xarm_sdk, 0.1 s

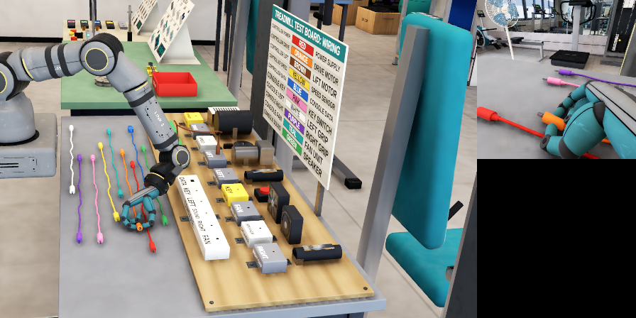R 364 -283 802, 1 -71 -71, -100 -1 0, 3, tips 15 27 91, 15 50 92, 6 36 61. Base. Camera 219 -1596 1542, 26 89 -38, 97 -25 7
arm.set_servo_cartesian([364.4, -283.0, 801.8, 179.9, -44.9, -89.1])
arm.set_gripper_position(34)
arm.move_thumb(14.5, 27.0, 90.9)
arm.move_index(15.0, 49.7, 92.2)
arm.move_middle(5.8, 36.0, 60.7)
base.move(0.0, 0.0, 0.0)

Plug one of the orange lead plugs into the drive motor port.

arm.set_servo_cartesian([364.5, -283.3, 799.9, 179.9, -45.0, -89.1])
arm.set_gripper_position(0)
arm.move_thumb(16.0, 37.9, 84.3)
arm.move_index(18.0, 37.8, 84.7)
arm.move_middle(4.8, 37.0, 59.7)
base.move(0.1, 0.0, 0.0)
